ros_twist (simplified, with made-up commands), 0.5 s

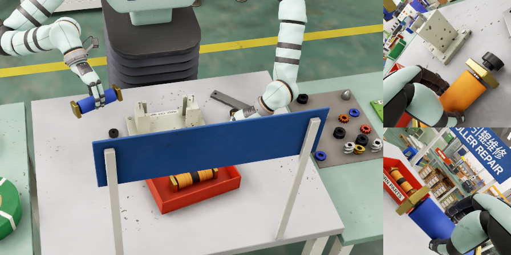R 477 -235 181, 30 10 -95, 90 31 31, 31, tips 13 17 104, 18 60 105, 3 60 106. L 524 183 21, 0 0 -100, 12 99 0, 31, tips 13 -16 104, 18 -60 105, 4 -60 105. Base. Camera 1574 -274 1263, -65 19 -74, 22 97 5

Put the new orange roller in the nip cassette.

right_twist: {linear: {x: 0.000, y: 0.000, z: 0.000}, angular: {x: 0.00, y: 0.00, z: 0.00}}
right_gripper: {position: 0.016}
right_thumb: {thumb_x: 0.000, thumb_y: 0.000, thumb_z: 0.000}
right_index: {index_x: 0.000, index_y: 0.000, index_z: 0.000}
right_middle: {middle_x: 0.000, middle_y: 0.000, middle_z: 0.000}
left_twist: {linear: {x: 0.001, y: 0.000, z: 0.026}, angular: {x: 0.00, y: 0.00, z: 0.00}}
left_gripper: {position: 0.016}
left_thumb: {thumb_x: 0.000, thumb_y: 0.000, thumb_z: 0.000}
left_index: {index_x: 0.000, index_y: 0.000, index_z: 0.000}
left_middle: {middle_x: 0.000, middle_y: 0.000, middle_z: 0.000}
cmd_vel: {linear: {x: 0.000, y: 0.000}, angular: {z: 0.000}}
